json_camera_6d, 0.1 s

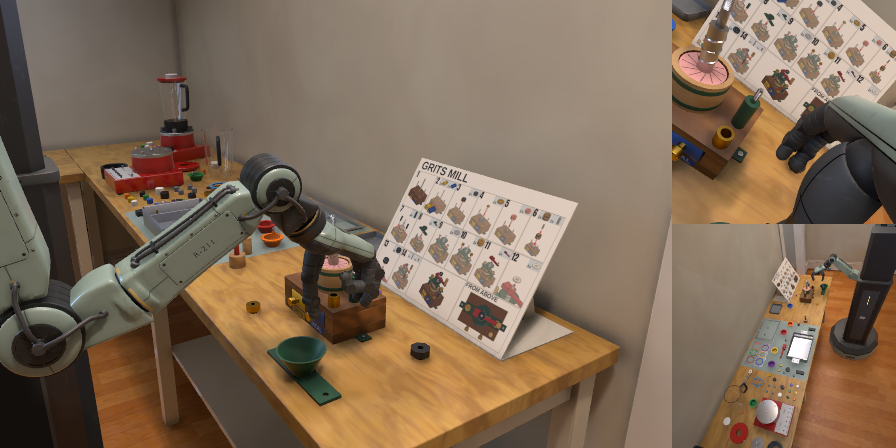R 4 129 929, 1 94 35, 84 -20 51, 72, tips 19 11 149, 31 102 150, 8 102 149, -13 49 79. Base. Camera 1327, 0 -94 -33
{"arm": {"position": [0.004, 0.129, 0.929], "rotation": [-0.542, -0.294, 0.787, 0.840, -0.197, 0.505], "gripper": 0.072, "thumb": [0.019, 0.011, 0.149], "index": [0.031, 0.102, 0.150], "middle": [0.008, 0.102, 0.149], "ring": [-0.013, 0.049, 0.079]}, "base": [0.000, 0.000, 0.000]}

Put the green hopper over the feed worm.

{"arm": {"position": [-0.027, 0.144, 0.904], "rotation": [-0.542, -0.285, 0.790, 0.840, -0.181, 0.511], "gripper": 0.091, "thumb": [0.019, 0.000, 0.149], "index": [0.031, 0.112, 0.150], "middle": [0.008, 0.113, 0.149], "ring": [-0.014, 0.048, 0.080]}, "base": [0.000, 0.000, 0.000]}
